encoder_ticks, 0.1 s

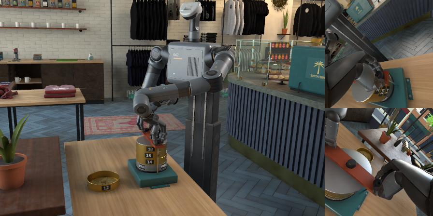R joints 3 24 -59 123 -23 -104 85, 388 -79 227, 0 0 -100, 87 -49 0, 23, tips 16 26 123, 25 66 125, 6 66 125, -14 59 121. L joints 65 30 -72 72 101 -103 -129, 509 91 226, 0 0 -100, 100 -8 0, 23, tips 16 -27 123, 25 -65 124, 6 -67 125, -14 -61 121. Torso joints 845. Base. Camera 1702 960 746, -79 -56 -23, -58 81 2
2077,2320,1377,3451,1781,870,3021,23,16,26,123,25,66,125,6,66,125,-14,59,121,2786,2386,1231,2873,3201,871,575,23,16,-27,123,25,-65,124,6,-67,125,-14,-61,121,845,0,0,2048

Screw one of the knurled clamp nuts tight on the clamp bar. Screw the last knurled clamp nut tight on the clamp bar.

2082,2372,1366,3484,1807,926,2978,24,16,25,123,25,67,125,6,67,125,-14,60,121,2770,2409,1254,2887,3222,900,651,23,16,-26,123,25,-66,124,6,-68,125,-14,-62,121,845,0,0,2048
